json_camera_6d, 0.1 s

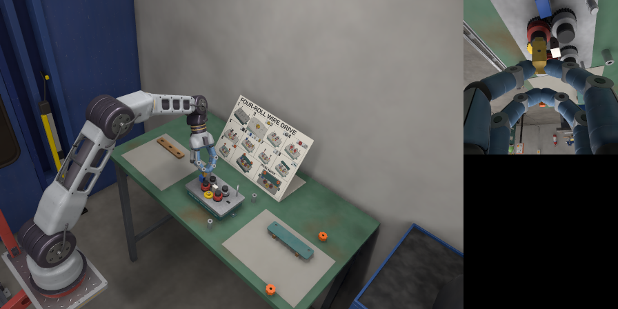R -99 55 1459, 16 95 26, 86 -27 43, 8, tips 18 -13 145, 18 11 146, -18 5 145, -18 -4 145. Base. Camera 1156, 9 -75 -65
{"arm": {"position": [-0.099, 0.055, 1.459], "rotation": [-0.479, -0.154, 0.864, 0.862, -0.266, 0.431], "gripper": 0.008, "thumb": [0.018, -0.013, 0.145], "index": [0.018, 0.011, 0.146], "middle": [-0.018, 0.005, 0.145], "ring": [-0.018, -0.004, 0.145]}, "base": [0.000, 0.000, 0.000]}

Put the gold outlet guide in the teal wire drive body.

{"arm": {"position": [-0.051, 0.074, 1.428], "rotation": [-0.570, -0.120, 0.813, 0.790, -0.349, 0.503], "gripper": 0.000, "thumb": [0.018, 0.017, 0.129], "index": [0.018, -0.029, 0.118], "middle": [-0.018, -0.033, 0.115], "ring": [-0.018, 0.033, 0.115]}, "base": [0.000, 0.000, 0.000]}
